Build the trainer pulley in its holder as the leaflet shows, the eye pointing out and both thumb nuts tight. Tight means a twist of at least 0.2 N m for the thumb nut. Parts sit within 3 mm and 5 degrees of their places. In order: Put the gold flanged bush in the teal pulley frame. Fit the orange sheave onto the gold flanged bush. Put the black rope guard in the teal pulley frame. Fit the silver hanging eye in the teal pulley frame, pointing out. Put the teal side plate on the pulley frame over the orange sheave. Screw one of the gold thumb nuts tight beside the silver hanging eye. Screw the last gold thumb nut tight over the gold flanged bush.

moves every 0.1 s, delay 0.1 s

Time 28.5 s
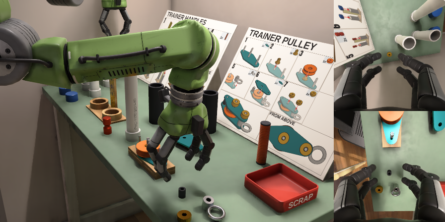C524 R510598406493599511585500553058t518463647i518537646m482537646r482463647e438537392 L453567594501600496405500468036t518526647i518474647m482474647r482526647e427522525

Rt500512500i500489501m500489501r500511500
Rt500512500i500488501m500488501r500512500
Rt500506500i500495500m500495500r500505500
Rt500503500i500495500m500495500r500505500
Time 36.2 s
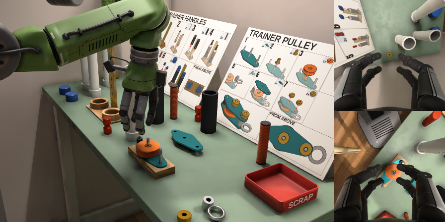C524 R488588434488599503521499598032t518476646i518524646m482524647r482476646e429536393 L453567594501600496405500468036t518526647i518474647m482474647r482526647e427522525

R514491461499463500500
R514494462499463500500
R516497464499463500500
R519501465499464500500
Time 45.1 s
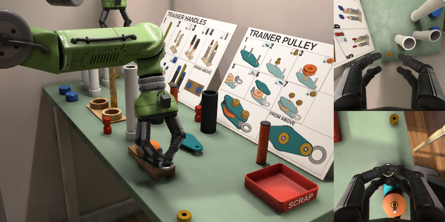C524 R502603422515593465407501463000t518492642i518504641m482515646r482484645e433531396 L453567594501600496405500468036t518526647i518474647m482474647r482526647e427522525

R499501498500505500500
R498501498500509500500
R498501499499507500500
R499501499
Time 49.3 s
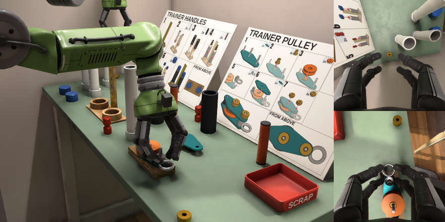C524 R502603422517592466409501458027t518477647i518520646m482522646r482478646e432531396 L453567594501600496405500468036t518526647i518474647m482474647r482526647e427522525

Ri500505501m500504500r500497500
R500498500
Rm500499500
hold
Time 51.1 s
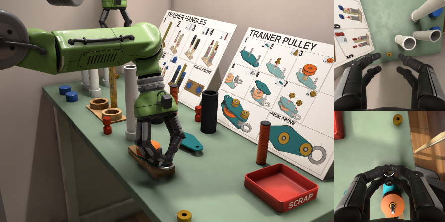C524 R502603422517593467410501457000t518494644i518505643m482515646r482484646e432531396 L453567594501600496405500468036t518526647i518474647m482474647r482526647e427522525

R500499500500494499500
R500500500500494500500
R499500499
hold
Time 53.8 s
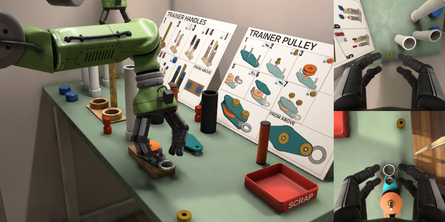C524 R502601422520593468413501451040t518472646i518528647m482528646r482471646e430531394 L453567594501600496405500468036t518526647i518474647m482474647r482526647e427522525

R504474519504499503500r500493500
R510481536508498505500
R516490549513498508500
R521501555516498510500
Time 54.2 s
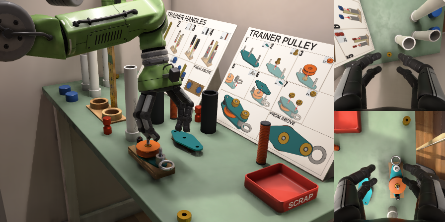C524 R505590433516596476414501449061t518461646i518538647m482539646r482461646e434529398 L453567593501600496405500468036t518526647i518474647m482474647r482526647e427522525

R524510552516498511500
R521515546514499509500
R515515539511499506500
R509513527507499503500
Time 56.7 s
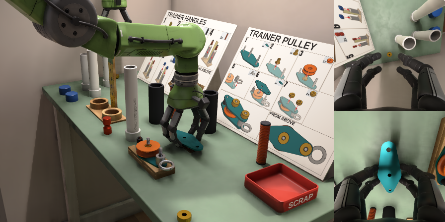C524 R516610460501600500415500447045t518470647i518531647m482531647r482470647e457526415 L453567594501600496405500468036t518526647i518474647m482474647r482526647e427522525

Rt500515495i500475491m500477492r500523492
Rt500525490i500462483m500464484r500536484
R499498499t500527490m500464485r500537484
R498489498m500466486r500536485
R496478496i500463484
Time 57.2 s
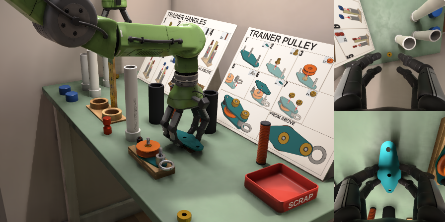C524 R516610460500600500415500447042t518471646i518529646m482528645r482471646e456526415 L453567594501600496405500468036t518526647i518474647m482474647r482526647e427522525

R489467487
R479462477
R470464469
R464470465
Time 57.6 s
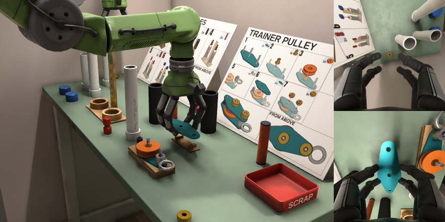C524 R512598456501600500415501447042t518471646i518529646m482528645r482472646e449528409 L453567594501600496405500468036t518526647i518474647m482474647r482526647e427522525

R462483464
R464495466
R473508474
R483516483
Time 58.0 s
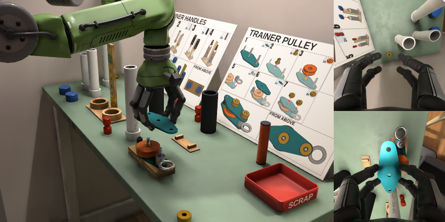C524 R497590442501600501415502447042t518471646i518529646m482528645r482472646e434529397 L453567593501600496405500468036t518526647i518474647m482474647r482526647e427522525

R492514492
R497509496
R499503499500500501500
hold
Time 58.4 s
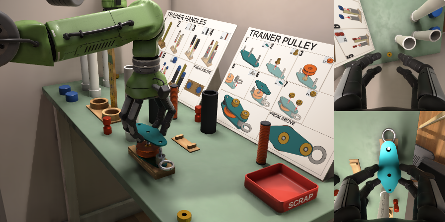C524 R493595438501600500415501447042t518471646i518529646m482528645r482472646e429530393 L453567594501600496405500468036t518526647i518474647m482474647r482526647e427522526

hold
hold
R499500498
R499502498500500499500
R499504498
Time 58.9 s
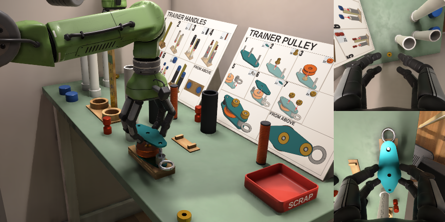C524 R493596437500600500415500447042t518471646i518529646m482528645r482472646e430530394 L453567594501600496405500468036t518526647i518474647m482474647r482526647e427522525

R499506499
R500506499
R499505499
R499505499
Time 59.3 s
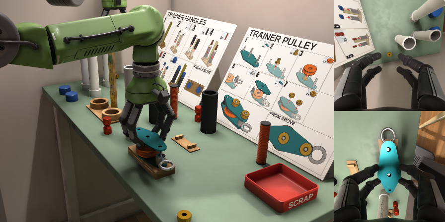C524 R493598437500600500415500447042t518471646i518529646m482528645r482472646e429531393 L453567594501600496405500468036t518526647i518474647m482474647r482526647e427522525

R499505499
R499505499
R499505499
R500506499
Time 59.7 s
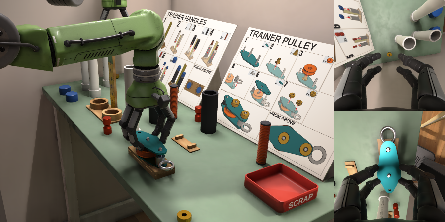C524 R493600437500600500415500447042t518471646i518529646m482528645r482472646e429531393 L453567594501600496405500468036t518526647i518474647m482474647r482526647e427522525

R500506499
R499505499
R498505499
hold
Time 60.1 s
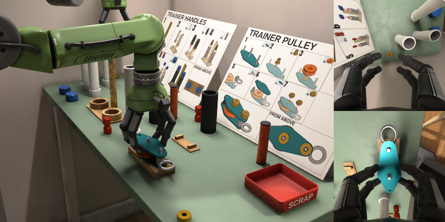C524 R493602437501600500415500447042t518471646i518529646m482528645r482472646e430532394 L453567594501600496405500468036t518526647i518474647m482474647r482526647e427522525

hold
hold
hold
hold
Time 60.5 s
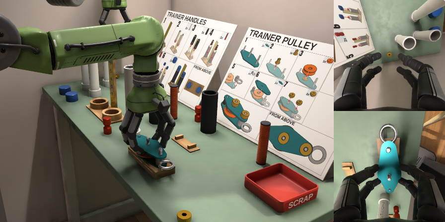C524 R493603437501600500415500447042t518471646i518529646m482528645r482472646e429532394 L453567594501600496405500468036t518526647i518474647m482474647r482526647e427522525

Rt500513496i500480494m500482495r500519494
R499500499t500501500i500499500m500499500r500501500
R499499499t500499500i500501500m500501500r500499500
Rt500499500i500501500m500501500r500499500
R500499499t500498500i500501500m500501500r500499500
R500498499t500498500i500502500m500502500r500498500
Rt500494500i500506500m500506500r500494500
R499496499t500496500
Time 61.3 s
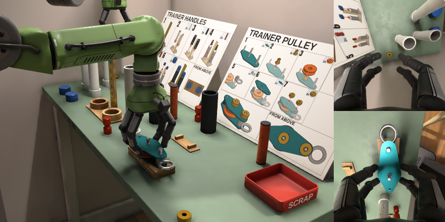C524 R493603437500600500415500447049t519468646i518532646m482531646r482469646e430532394 L453567594501600496405500468036t518526647i518474647m482474647r482526647e427522525

R499489499i500504500
R500482497500499500500m500502501
R505477487500491499500t500499501r500499501
R512477474499482499500
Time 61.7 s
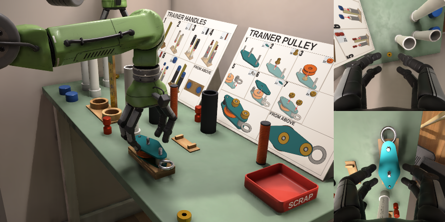C524 R493599437501600500415500447057t519464646i518537646m482537646r482464646e429531393 L453567594501600496405500468036t518526647i518474647m482474647r482526647e427522525

R519482459498475499500
R525488448497472498500
R528496442497470497500
R528502440497469496500
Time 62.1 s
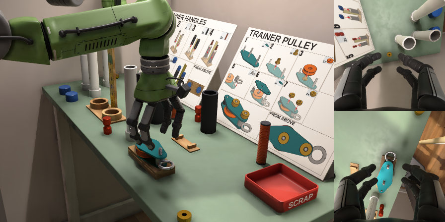C524 R500591422503600499436501423058t519463647i518537646m482537647r482463647e428528392 L453567594501600496405500468036t518526647i518474647m482474647r482526647e427522525

R525509440497470495500
R522514441497473494500
R518515445497479495500
R515512452498485496500
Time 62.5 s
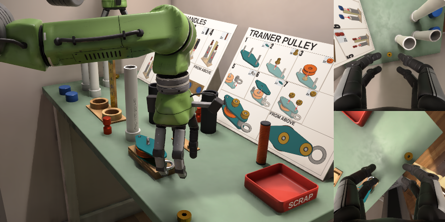C524 R511594398509600499473501404058t519463647i518537646m482537647r482463647e429528392 L453567594501600496405500468036t518526647i518474647m482474647r482526647e427522526

R510510465498490497500
R506508478499494498500
R502504489
hold
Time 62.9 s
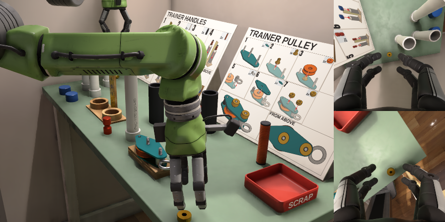C524 R516599384513599499489501401058t519463647i518537646m482537647r482463647e432529391 L453567593501600496405500468036t518526647i518474647m482474647r482526647e427522525

R499500499499500499500
hold
hold
hold
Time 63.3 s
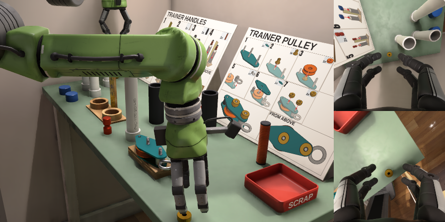C524 R517599383514599498490500401058t519463647i518537646m482537647r482463647e432529391 L453567594501600496405500468036t518526647i518474647m482474647r482526647e427522525

Rt500505500i500495501m500495500r500505500
hold
Rt500506500i500495500m500495500r500505500
Rt500505500i500494500m500495500r500506500
Rt500505499i500493499m500494499r500507499
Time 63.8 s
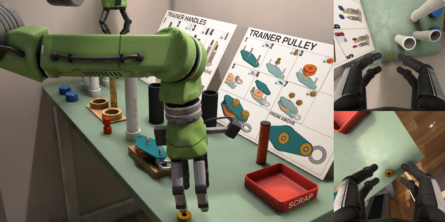C524 R517599383514599498490500401049t519468647i518533647m482533647r482467647e431529391 L453567594501600496405500468036t518526647i518474647m482474647r482526647e427522525

Rt500513496i500481495m500481495r500519495
Rt500503499i500496499m500496499r500504499
Rt500497501i500504501m500503501r500496501
R500504500
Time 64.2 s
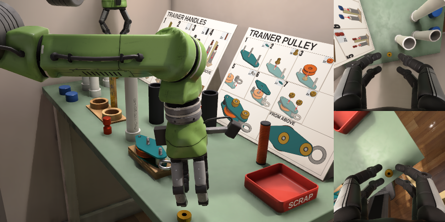C524 R517599383514599498490500401026t519478645i518520644m482520644r482481644e431529391 L453567594501600496405500468036t518526647i518474647m482474647r482526647e427522525

R500513500
R500520500
R500524500
R500521499
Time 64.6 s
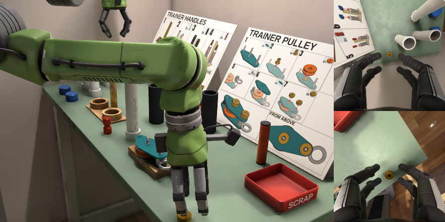C524 R517604383514599498490500401040t519472647i518528647m482528646r482472647e432530391 L453567594501600496405500468036t518526647i518474647m482474647r482526647e427522525

R499515499
R499508499
hold
hold
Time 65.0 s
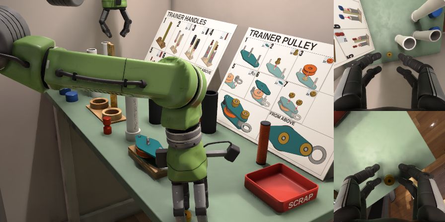C524 R517610383514599498490500401040t519472647i518528647m482528646r482472647e433531391 L453567594501600496405500468036t518526647i518474647m482474647r482526647e427522525

hold
R500500499t500506500i500495500m500495500r500506500
R500501499t500511500i500489500m500490500r500510500
R499501499t500504499i500494499m500495499r500505499
Rt500501500i500499500m500499500r500501500
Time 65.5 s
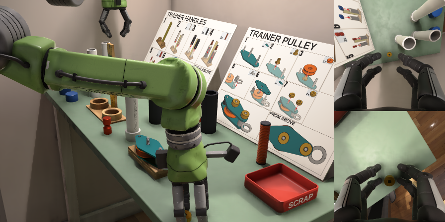C524 R517611383514599498490500401031t519477647i518524647m482524646r482476647e434531391 L453567594501600496405500468036t518526647i518474647m482474647r482526647e427522525

Rt500503500i500497500m500497500r500503500
Rt500504499i500496499m500496499r500505499
Rt500505498i500493498m500493498r500507498
R499498499501499500500t500504499i500493498m500493498r500507498
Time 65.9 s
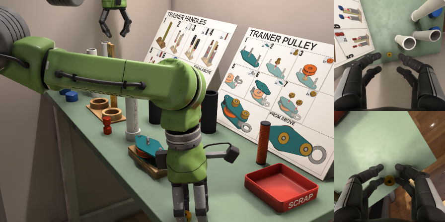C524 R517611383514599498490500401022t519481646i518519646m482520646r482480646e433531391 L453567594501600496405500468036t518526647i518474647m482474647r482526647e427522525

R499490501501496500500
R498481505500492500500i500498500
R494472519500484500500
R489468534500478500500
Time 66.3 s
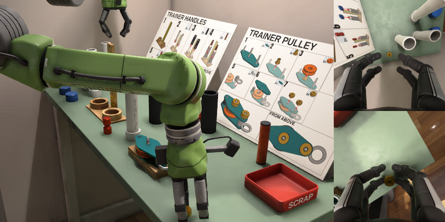C524 R517608384514599499493500400012t519485645i518513644m482519646r482481646e432531391 L453567594501600496405500468036t518526647i518474647m482474647r482526647e427522525

R485468545500475500500
R484471551501475501500
R484475553501477501500
R484480554501480501500
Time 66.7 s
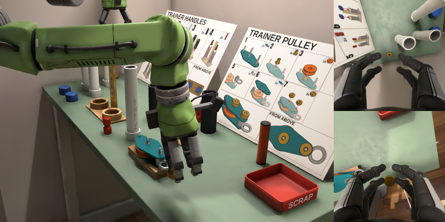C524 R512594401514599504528500404012t519485645i518513645m482519646r482481646e426528391 L453567594501600496405500468036t518526647i518474647m482474647r482526647e427522525

R483487553501481500500
R484494548501480500500
R488503534501480501500
R493509519501481501500
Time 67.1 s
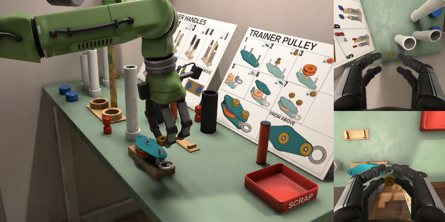C524 R505589423512599507553499415012t519485645i518513645m482519646r482481646e425527391 L453567594501600496405500468036t518526647i518474647m482474647r482526647e427522525

R496510508501486500500
R498507502501491500500
R499504500
R499502499501498500500
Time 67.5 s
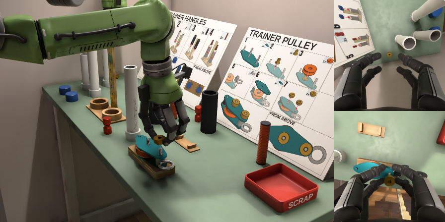C524 R503592428510599510570500428012t519485645i518513645m482519646r482481646e426527391 L453567594501600496405500468036t518526647i518474647m482474647r482526647e427522525

hold
hold
hold
R500500499
R500502500500500499500
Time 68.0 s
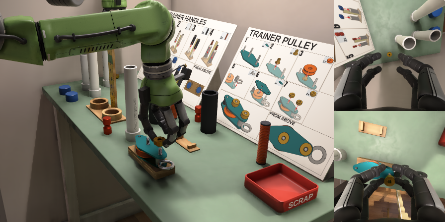C524 R503593428510599511571501430012t519485645i518513645m482519646r482481646e426527391 L453567594501600496405500468036t518526647i518474647m482474647r482526647e427522526

R500504500
R499505500
R499505499
R499506499
